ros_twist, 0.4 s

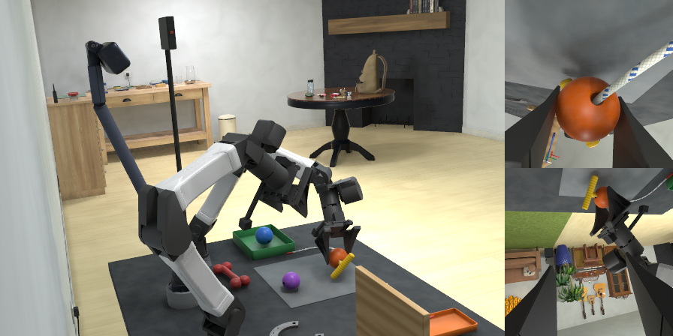R 271 -155 270, 63 43 -65, -58 81 -2, 74. L 443 24 44, -2 -63 -77, 100 3 -5, 59. Camera -27 -1391 704, 16 96 -24, 98 -18 -6

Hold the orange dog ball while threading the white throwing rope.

right_twist: {linear: {x: 0.000, y: 0.000, z: 0.000}, angular: {x: 0.00, y: 0.00, z: 0.00}}
right_gripper: {position: 0.074}
left_twist: {linear: {x: -0.051, y: -0.001, z: -0.046}, angular: {x: 0.30, y: 0.00, z: -0.03}}
left_gripper: {position: 0.049}
